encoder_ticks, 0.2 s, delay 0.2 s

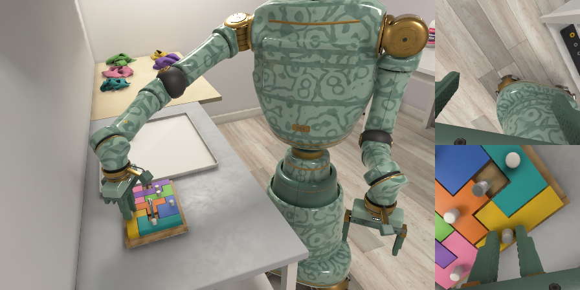R joints 80 24 -72 34 -137 97 -129, 642 -334 816, -1 0 -100, 95 30 0, 20. L joints 12 -4 5 105 48 -137 45, 401 254 709, 0 0 -100, 0 -100 0, 110. Torso joints 291. Base. Camera 1073 196 1373, -75 -42 -51, -45 89 -7
2956,2326,1231,2430,486,3153,579,20,2179,2008,2108,3246,2592,490,2565,110,291,0,0,2048

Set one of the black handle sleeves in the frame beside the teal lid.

2968,2352,1222,2480,484,3180,589,20,2179,2008,2108,3247,2592,490,2565,110,291,0,0,2048
